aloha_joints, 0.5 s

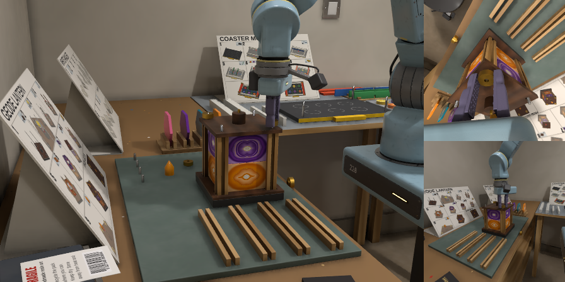R joints -32 20 -25 120 0 49 23, 462 82 182, 0 0 -100, 60 80 0, 22. Torso joints 529. Base. Camera 806 905 406, -25 -92 -29, -97 26 0
[-0.559, 0.358, -0.439, 2.090, 0.001, 0.860, 0.395, 0.31, 0.529, 0.000, 0.000, 0.000]

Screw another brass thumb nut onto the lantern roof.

[-0.772, 0.431, -0.755, 2.080, 0.167, 0.917, 1.299, 0.00, 0.529, 0.000, 0.000, 0.000]
